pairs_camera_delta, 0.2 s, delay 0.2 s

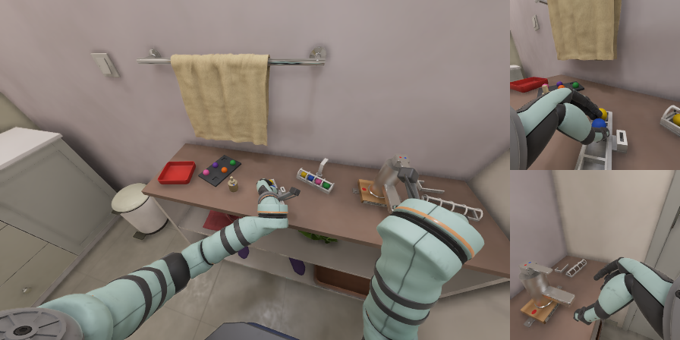R 343 88 358, 23 2 97, 96 17 -23, 40, tips 12 3 105, 13 75 105, 5 36 62. L 65 62 629, 46 7 88, 70 58 -41, 23, tips 12 -21 105, 18 -54 105, 3 -59 105. Base. Camera 521, -6 -71 -70

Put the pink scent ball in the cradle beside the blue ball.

R: grip=+1 thumb thumb_x=+0 thumb_y=+0 thumb_z=+0 index index_x=+0 index_y=+0 index_z=+0 middle middle_x=+0 middle_y=+0 middle_z=+0 | L: position x=+0 y=+0 z=+0 grip=+8 thumb thumb_x=+1 thumb_y=+4 thumb_z=+0 index index_x=+0 index_y=-7 index_z=+0 middle middle_x=+0 middle_y=-2 middle_z=+0 | base forward=+0 left=+0 turn_left=+0.0
